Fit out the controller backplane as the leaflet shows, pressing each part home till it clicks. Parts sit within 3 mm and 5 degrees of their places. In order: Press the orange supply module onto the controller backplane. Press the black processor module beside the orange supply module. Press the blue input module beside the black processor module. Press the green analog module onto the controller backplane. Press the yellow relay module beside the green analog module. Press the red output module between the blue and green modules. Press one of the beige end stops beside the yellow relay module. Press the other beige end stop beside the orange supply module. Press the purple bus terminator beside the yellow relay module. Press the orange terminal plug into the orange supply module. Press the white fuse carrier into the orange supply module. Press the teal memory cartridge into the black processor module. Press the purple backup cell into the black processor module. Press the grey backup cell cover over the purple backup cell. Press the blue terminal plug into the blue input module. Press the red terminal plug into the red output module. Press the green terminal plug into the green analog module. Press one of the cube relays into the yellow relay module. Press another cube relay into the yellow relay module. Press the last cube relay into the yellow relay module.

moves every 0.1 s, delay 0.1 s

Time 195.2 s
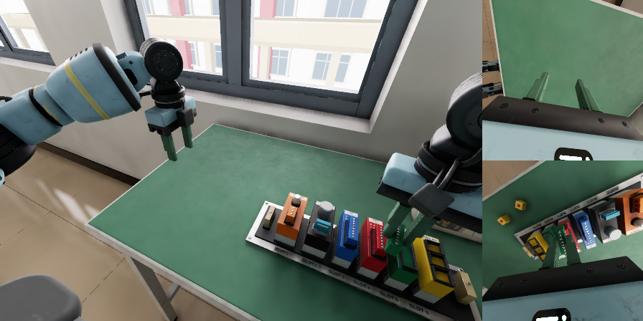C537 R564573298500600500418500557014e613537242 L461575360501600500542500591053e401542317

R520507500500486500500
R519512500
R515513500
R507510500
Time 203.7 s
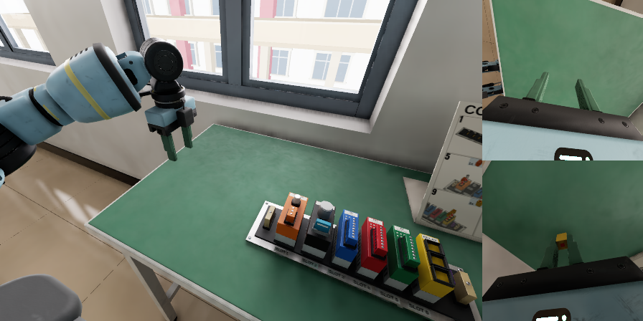C537 R652595260501600500436500577018e634547185 L461575360500600500542500591053e401542317

R456487528500491501500e499495525
R456487528500492501500e498496528
R456488528500492501500e497496530
R456487528500492500500e495495533
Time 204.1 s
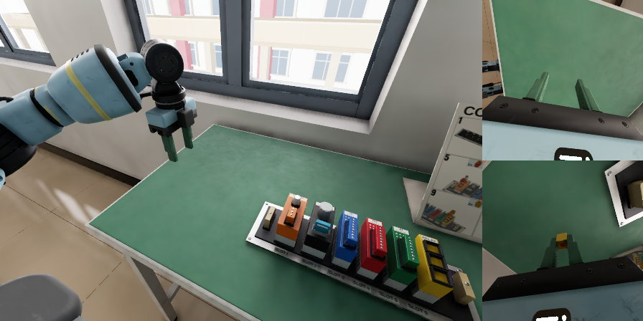C537 R633590272500600500427500568018e634546196 L461576360500600500542500591053e401542317

R457486529500492500500e493496535
R457487528500492500500e491494537
R456488528500491501500e489493537
R456487528501491501500
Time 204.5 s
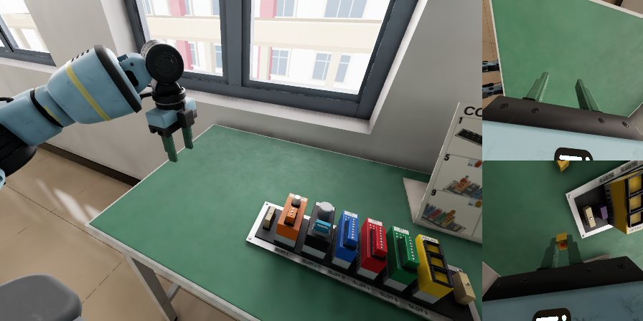C537 R614584285500600500419501558018e631543211 L461576360500600500542500591053e401542317

R457488528501491500500
R459490526500491500500
R467494521500493500500
R477499515
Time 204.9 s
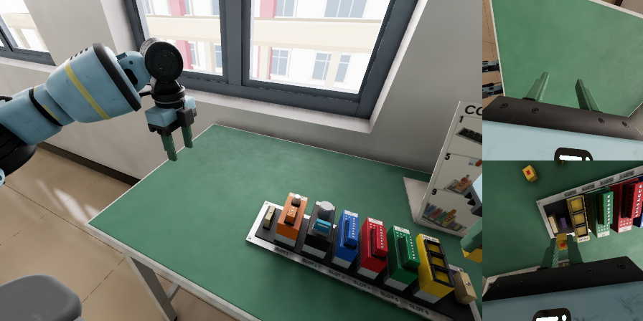C537 R595578297500600500411500546018e624540227 L461575360500600500542500591053e401542317

R488503508
R496505503500499501500
R499504501
R500501501500500500500
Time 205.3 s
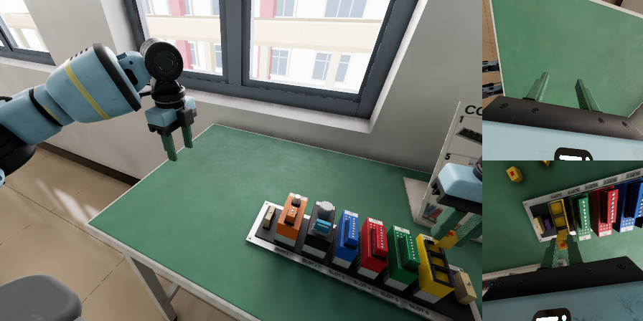C537 R588579301500600500410500543018e621541233 L461575360500600500542500591053e401542317

R500500500
hold
hold
hold
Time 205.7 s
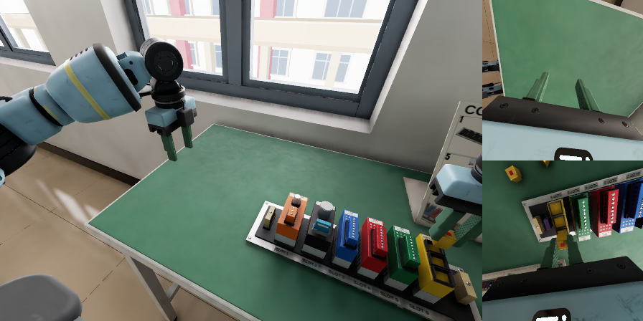C537 R588579301500600500410500543018e621541233 L461575360500600500542500591053e401542317

R500501500
R499503500500500499500
R499505500
R500505500
R500505499
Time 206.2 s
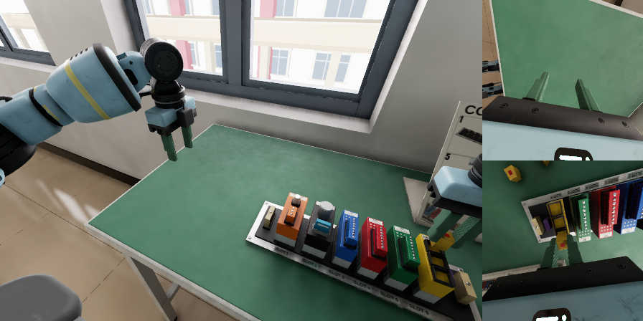C537 R588581301501600500410501543018e621542233 L461575360500600500542500591053e401542317

R500505499
R500507500
R500508500
R501509500
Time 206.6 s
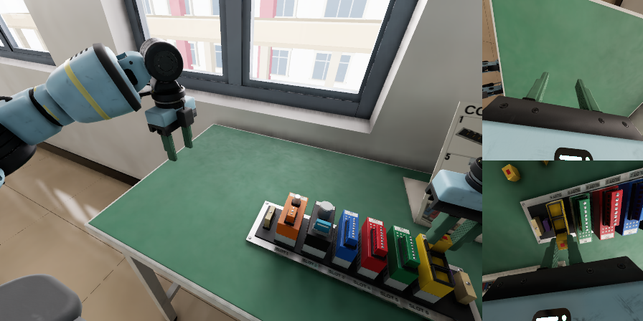C537 R588582301501600500410501543018e621542233 L461575360501600500542500591053e402542317

R501511500
R501512500
R500513500
R500512500
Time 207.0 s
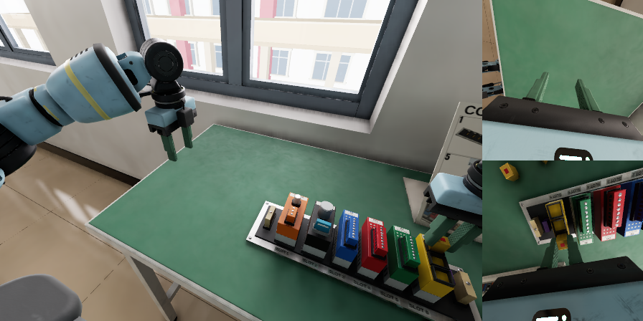C537 R588583301501600500410500543018e621543233 L461575360501600500542500591053e402542317

hold
R501512500
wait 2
R501507500
R501503500499500500510
R501501500
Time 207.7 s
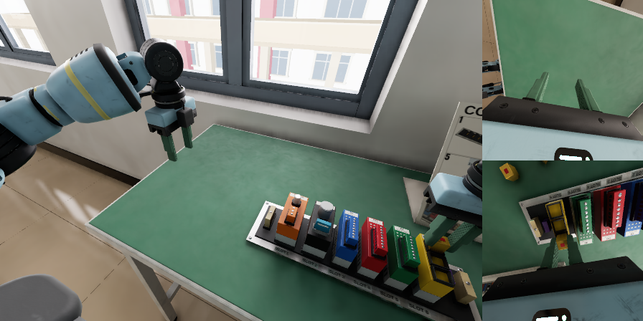C537 R588583301501600500410501543018e621543233 L461575360501600500542500591053e402542317

hold
R499499500
R499498500
R500490500
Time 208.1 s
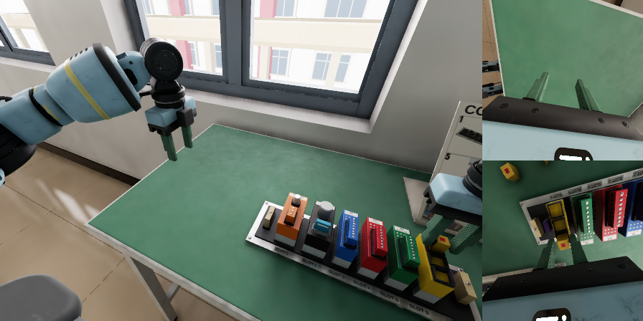C537 R588583301501600500410501543028e621543233 L461575360500600500542500591053e401542317

R500481498500499500513
R501482487500498500500
R502489474500497500500e512493479
R503495461500496501500
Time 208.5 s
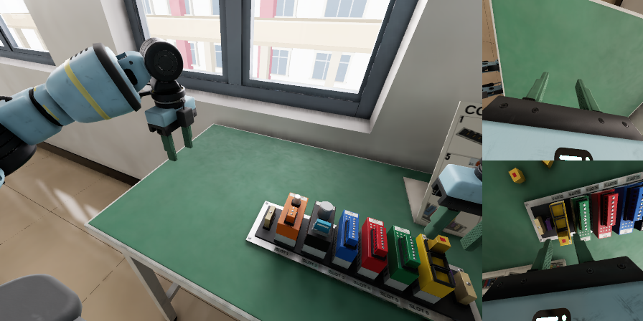C537 R589577297501600500409501541041e623540229 L461575360501600500542500591053e402542317

R503499453500495501500
R503501449500494500500
R503501448500494500500
R502505450499494501500
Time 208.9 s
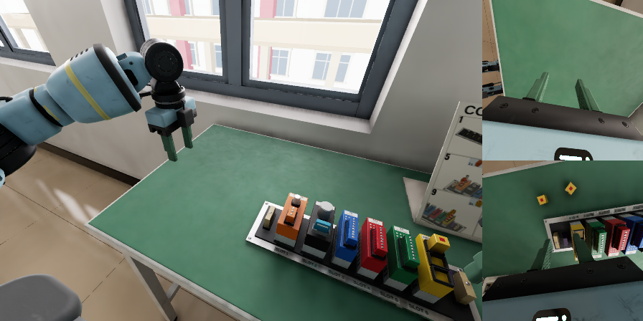C537 R590577279501600501406500535041e629541216 L461576360500600500542500591053e401542317

R502510455499494501500
R502515468
R501517482
R500514493
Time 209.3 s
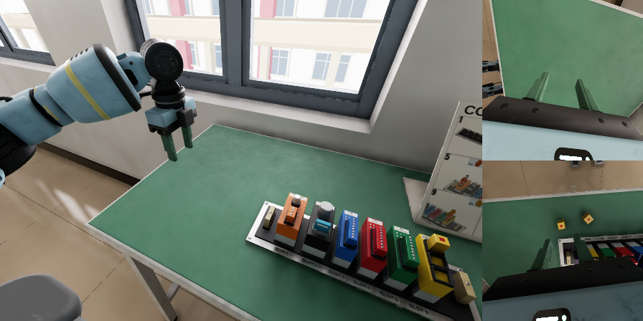C537 R591581261500600501404500528041e633543199 L461575360501600500542500591053e401542317

R500508498
hold
R500501500
hold
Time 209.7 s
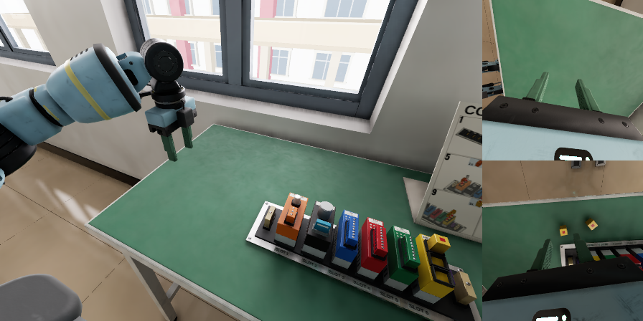C537 R591585259500600500404500528041e634545196 L461575360500600500542500591053e401542317

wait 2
R501511503e499500502
R502522506
R502530506500501500500
R501533504
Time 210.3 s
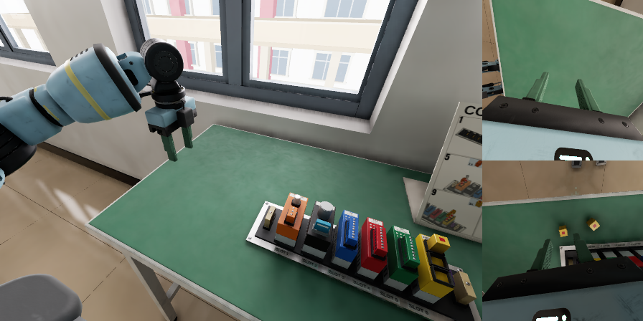C537 R591590260500600500404500528041e634546197 L461575360500600500542500591053e401542317

R500530502
R500523500
R500515500
R500508500
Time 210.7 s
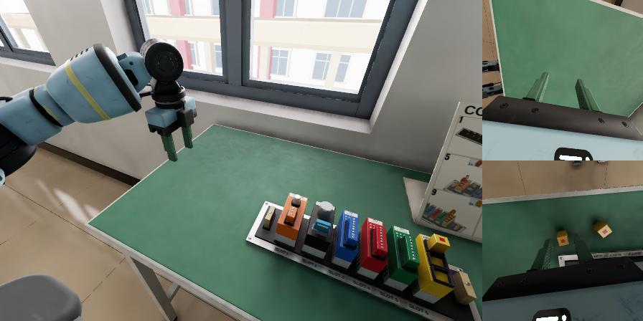C537 R591602262500600500404500529041e633551197 L461576360500600500542500591053e401542317

hold
hold
R500500500
hold
R500500500500500500460
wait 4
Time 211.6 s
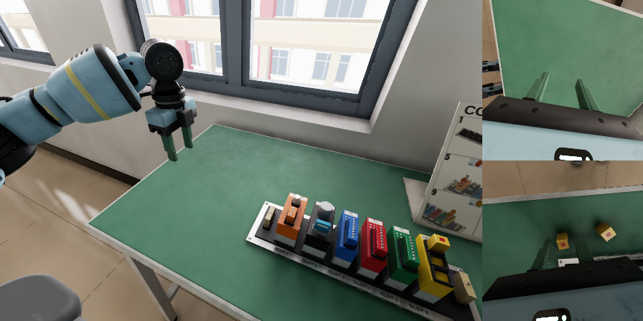C537 R591604262500600500404500529041e633552197 L461576360500600500542500591053e401542317

hold
hold
hold
R500498500
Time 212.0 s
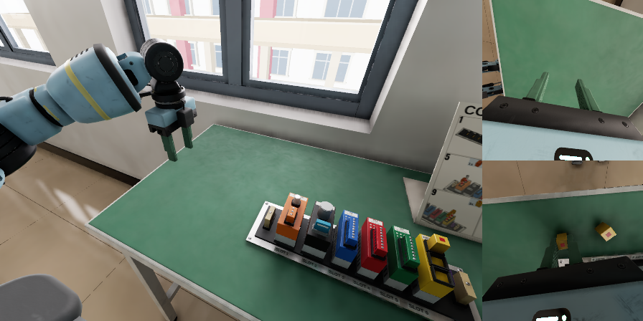C537 R591604262500600500404500529018e633552197 L461576360500600500542500591053e401542317

R500489500
R500477501
R500463502
R499454505e499480510
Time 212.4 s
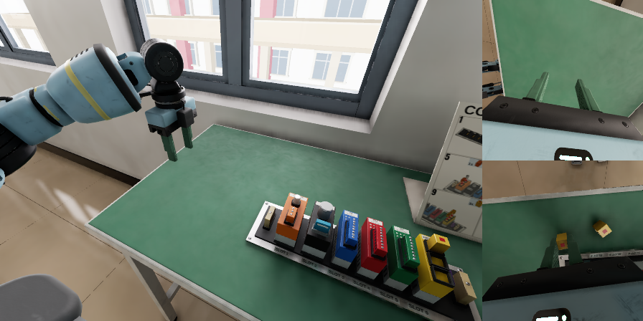C537 R591599262500600500404500529018e634550197 L461576360500600500542500591053e401542317

R497454516499501500500
R495460528499503500500
R493474539500505500500
R492486547500507499500
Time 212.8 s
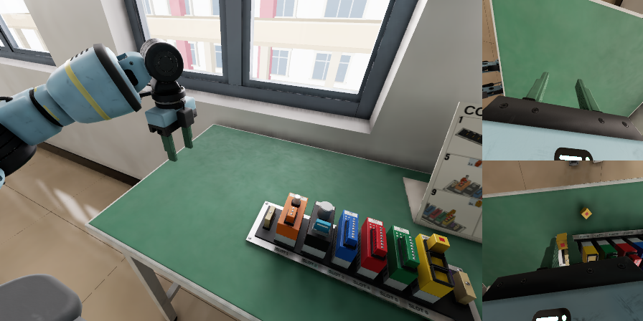C537 R590580268500600500405500531018e632543206 L461575360500600500542500591053e401542317

R491494550500507499500
R491499548501506500500e482493540
R494504536501505500500e487496526
R497507523
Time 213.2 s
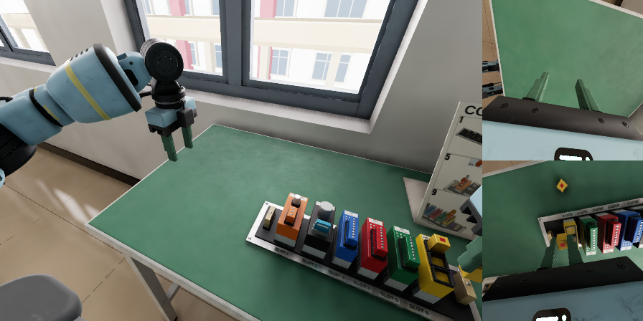C537 R586576289500600499408500540018e625539225 L461575360500600500542500591053e401542317

R499509511
R500507503
R499504500
hold
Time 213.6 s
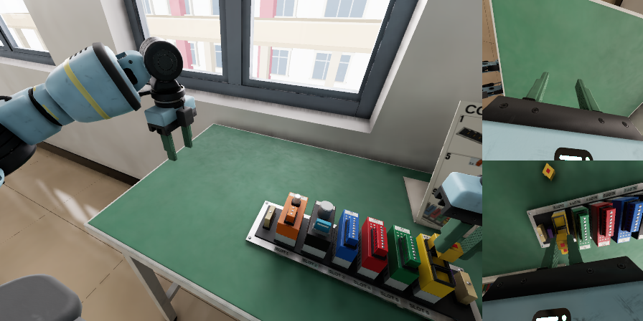C537 R585578295500600500409500542018e623540230 L461575360500600500542500591053e401541317

hold
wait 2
R501501500500501500500
R501502499
R500503499
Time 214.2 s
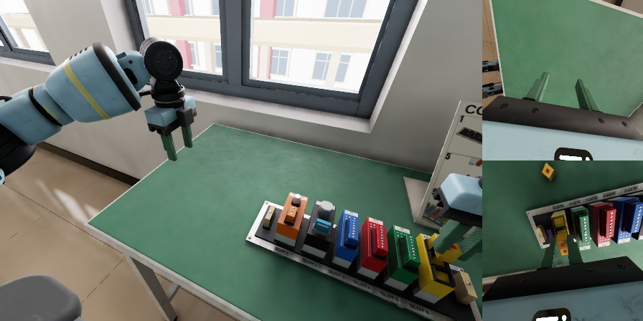C537 R585579295500600500409500542018e623540230 L461575360500600500542500591053e401542317

R500503500
R500504500
R500505500
R500505500
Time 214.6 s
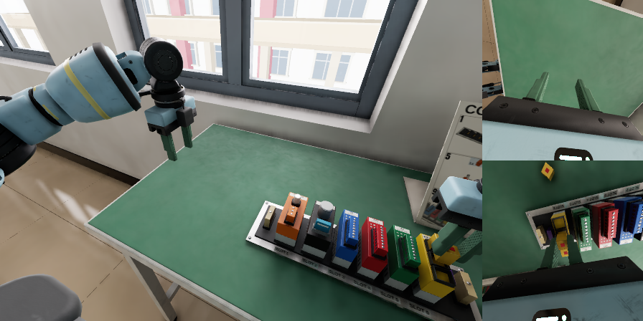C537 R585580295500600500410500543018e623541229 L461575360500600500542500591053e401542317

R500506500
R500507500
R500509500
R500511500
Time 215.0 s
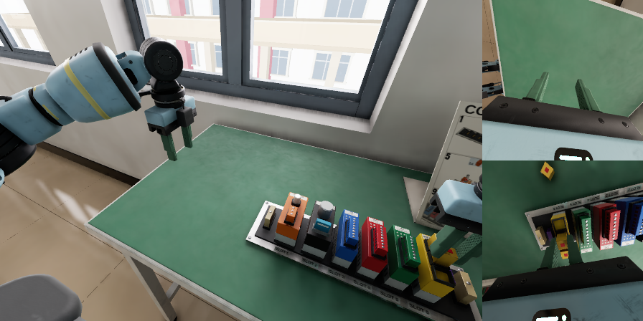C537 R585581295500600500410500543018e623542229 L461575360501600500542500591053e402542317

R500512500
R500513500
R500512500499500500500
R501514500
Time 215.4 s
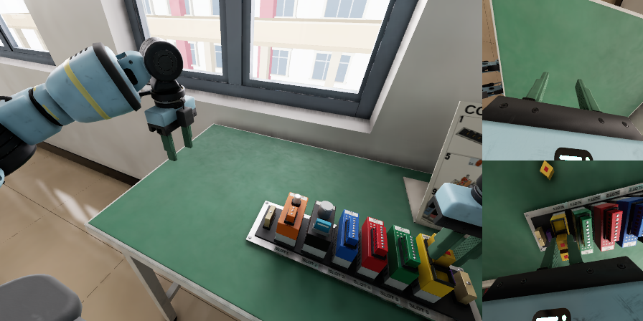C537 R585583295500600500410500543018e623542229 L461575360501600500542500591053e402542317

hold
R501501501500500500500
hold
R500501501500500500500
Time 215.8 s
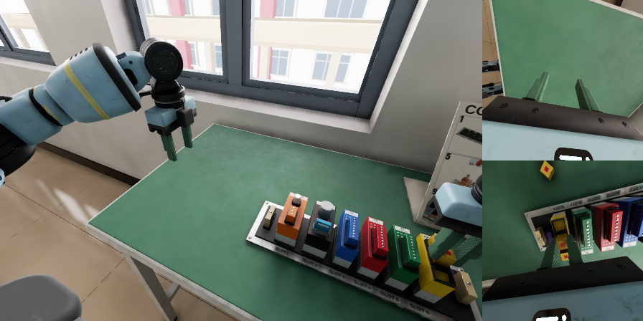C537 R585583295500600500410501543018e623542229 L461575360500600500542500591053e401542317

hold
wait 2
R500502500500500500500
R500502500500500500510
hold
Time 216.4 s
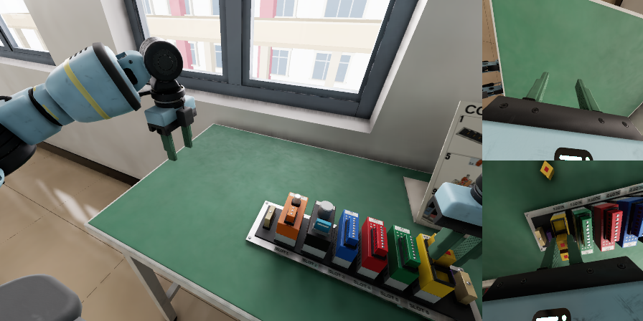C537 R585583295501600500410501543018e623542229 L461575360500600500542500591053e401542317

hold
hold
R500498500
R500490500
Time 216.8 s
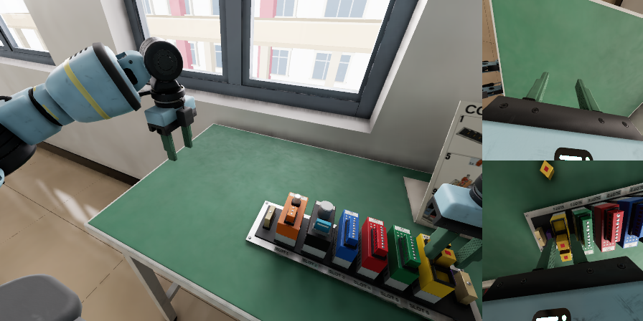C537 R585583295501600500410501543028e623543229 L461575360500600500542500591053e401542317

R500482499500499500513
R497484494500496500500
R495490487500492500500
R493495480500487501500
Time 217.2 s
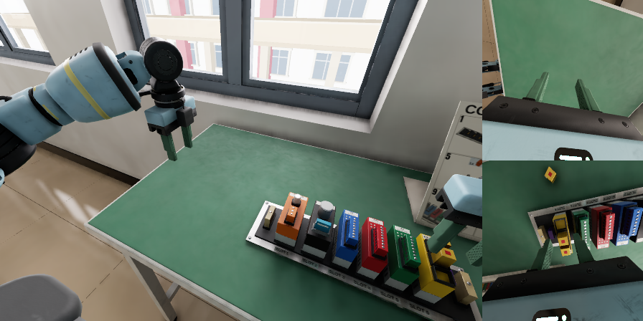C537 R584577292501600500407501537041e624540228 L461575360500600500542500591053e401542317

R491498476500484501500
R490500474500483500500
R489500473500483500500
R490501474500483500500
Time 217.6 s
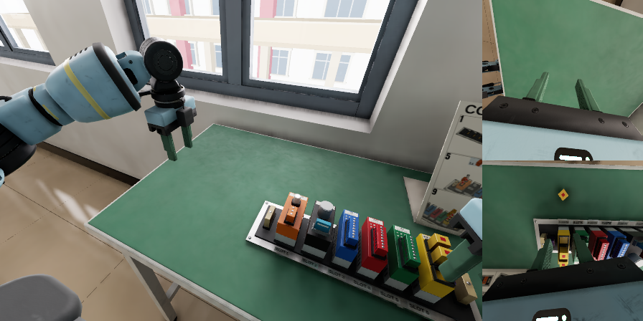C537 R580576282500600500401500516041e626541224 L461575360501600500542500591053e401542317

R491501476500483500500
R491502478499483500500e504500491
R492503480499483501500e504499490
R492506481500485501500
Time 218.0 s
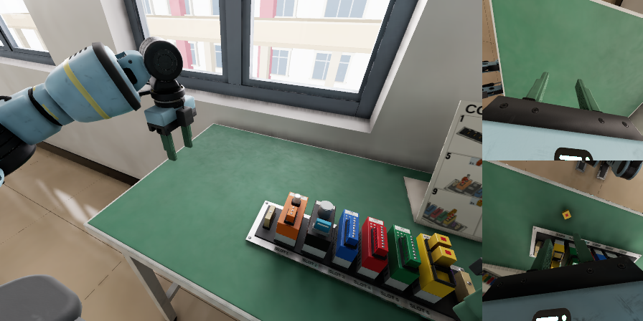C537 R576577272501600500401501489041e628541219 L461575360500600500542500591053e401541317

R493508482500488500500
R494513485500493500500
R496515490
R498512495
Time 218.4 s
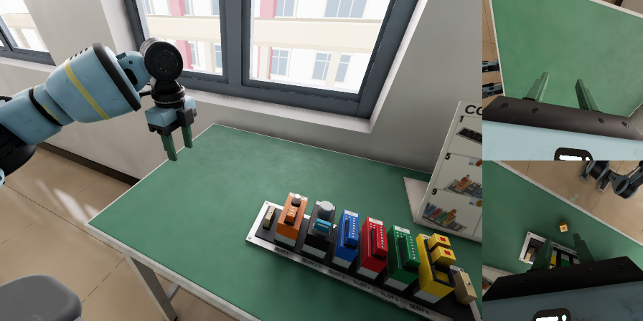C537 R573582265500600501403501474041e630543215 L461575360500600500542500591053e401542317

R499507498
R500503500
hold
hold
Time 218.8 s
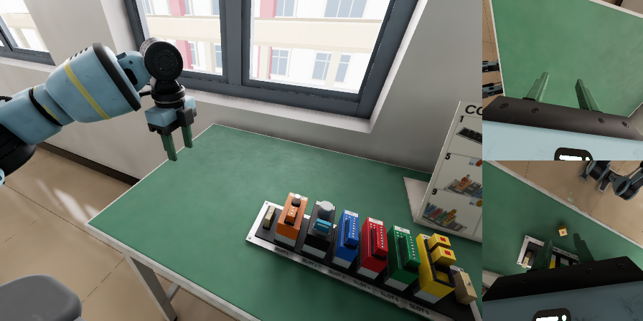C537 R573585264500600501403500475041e630545214 L461575360500600500542500591053e401542317

R500500500
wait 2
R500511503499499500500
R499522506499498500500
R499530506500498500500
R499533504
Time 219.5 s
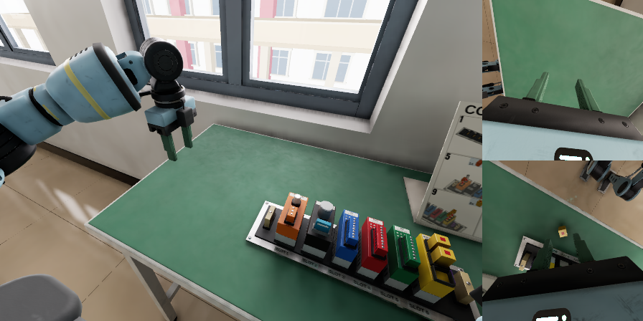C537 R573589266500600500404500473041e630547215 L461575360500600500542500591053e401542317

R500529501500499500500e500512498
R500523500e500508498
R500515500e500504499
R500508500e500503499
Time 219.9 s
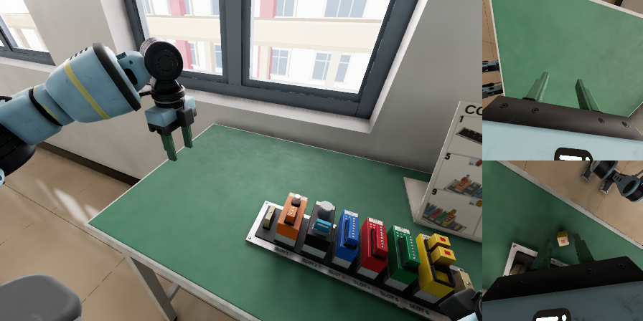C537 R573602267500600499404500472041e629553215 L461575360500600500542500591053e401542317

R500503500
hold
hold
R500500500500500500460
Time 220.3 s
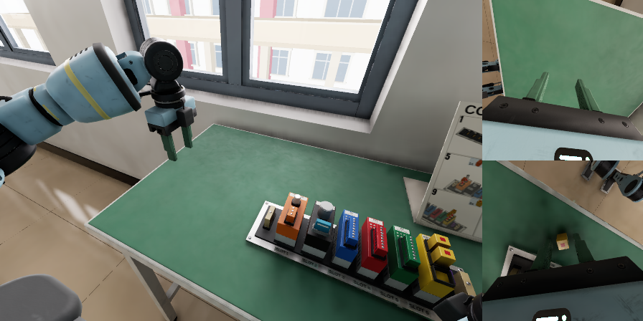C537 R573604267500600500404500472041e629554215 L461575360500600500542500591053e401542317

hold
hold
hold
R500498500
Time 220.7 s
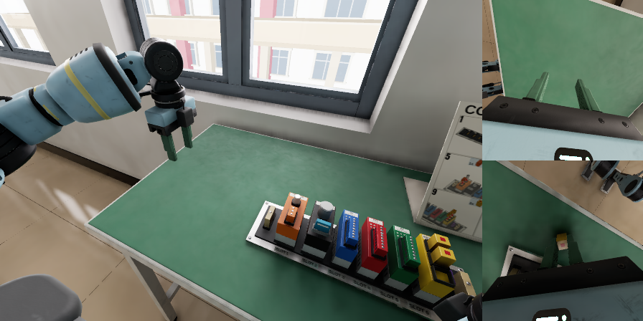C537 R573604267500600500404500472018e629554214 L461575360500600500542500591053e401542317

R500489500
R501477501
R502463506
R504456510500501500500
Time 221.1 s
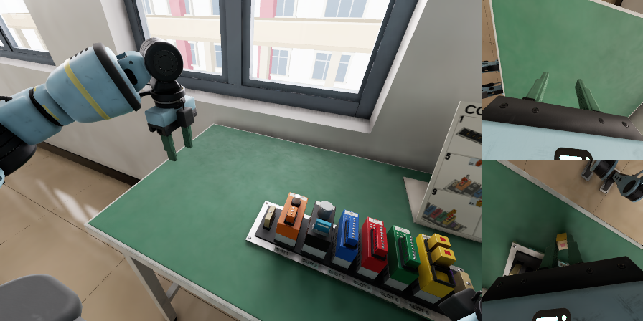C537 R573599267500600500404500472018e629552215 L461575360500600500542500591053e401542317

R505464512500508500500
R505477513500514500500
R505485514500517500500
R506488515500518500500e497491507
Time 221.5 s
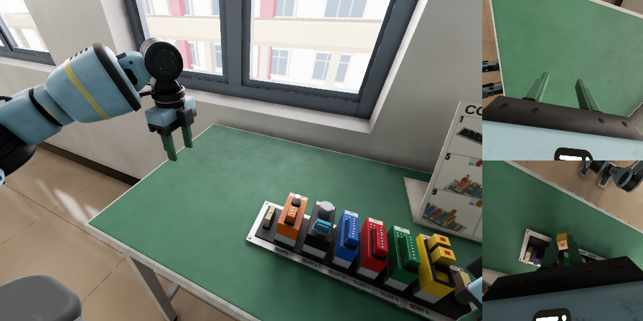C537 R575584272500600500401500483018e629545218 L461575360500600500542500591053e401542317

R507491517500518500500e496490508
R508492518500518499500
R508493519500517499500
R508494519500517500500
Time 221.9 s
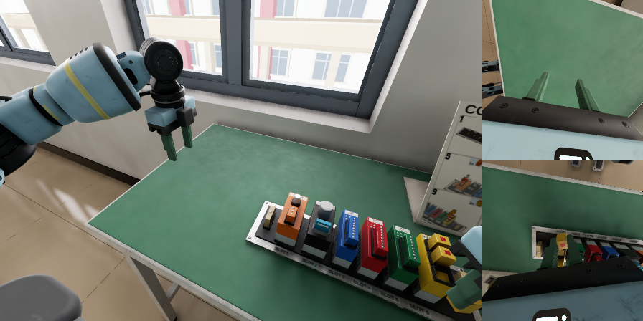C537 R578579279500600500401500511018e627541222 L461575360500600500542500591053e401542317

R508494519500518500500
R507495517500517500500
R505500513500512500500
R503505508500507499500
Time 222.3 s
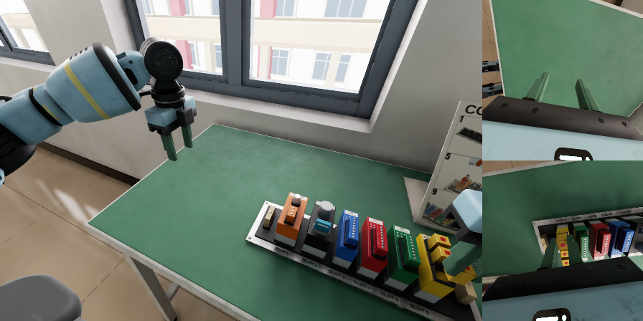C537 R581577287500600499407500536018e625540226 L461575360500600500542500591053e401542317

R502507504
R501506501501501500500
hold
R500501500
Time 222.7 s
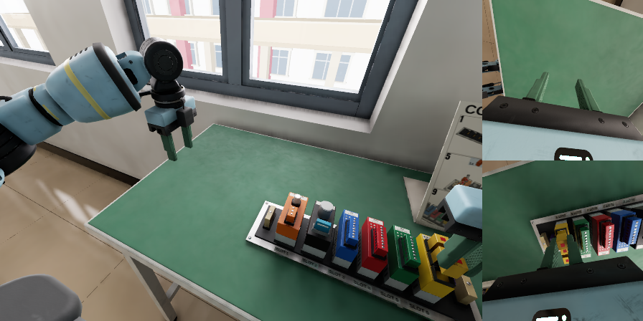C537 R582579289500600500410500543018e624541227 L461575360500600500542500591053e401542317

hold
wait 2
R500501499
R500503499
R500504499
